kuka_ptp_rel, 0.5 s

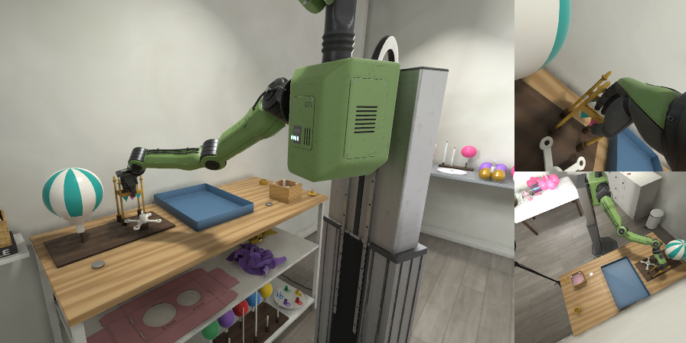R joints 28 49 50 -58 49, 483 -719 150, -5 -26 -96, 38 -90 22, 28, tips 15 25 124, 24 68 125, 6 68 125, -10 40 67. Torso joints 762. Base. Camera 464 479 521, -42 -87 -25, -90 43 1

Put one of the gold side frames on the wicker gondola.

PTP_REL {A1 -0.01, A2 0.05, A3 0.08, A4 -0.08, A5 0.01}
GRIP(16.8)
SET_thumb({thumb_x 0.0, thumb_y 4.6, thumb_z -0.1})
SET_index({index_x 0.4, index_y -6.0, index_z 0.0})
SET_middle({middle_x 0.0, middle_y -5.7, middle_z -0.3})
